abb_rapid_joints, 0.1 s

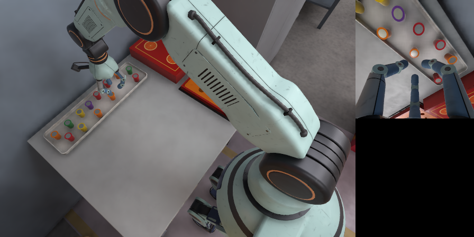R joints 0 48 77 0 48 76, 587 0 862, 0 0 -100, 24 -97 0, 34, tips 0 -25 147, 22 13 147, -21 13 147. Torso joints 285. Base. Camera 84 231 1514, 30 -37 -88, -79 -61 -1
MoveAbsJ [0.1,47.7,77.0,0.0,48.3,75.9], vmax, fine, tool0;
g_MoveTo 33.5;
Set_thumb [0.0,-24.6,147.0];
Set_index [21.8,12.6,146.8];
Set_middle [-21.1,12.6,146.8];
Set_torso [285.4];
Set_base [0.0,0.0,0.0];

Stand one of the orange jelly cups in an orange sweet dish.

MoveAbsJ [-1.0,51.1,73.5,0.2,48.0,76.8], vmax, fine, tool0;
g_MoveTo 33.3;
Set_thumb [0.0,-24.7,147.0];
Set_index [21.3,12.3,146.8];
Set_middle [-21.3,12.9,146.9];
Set_base [0.0,-0.1,0.0];
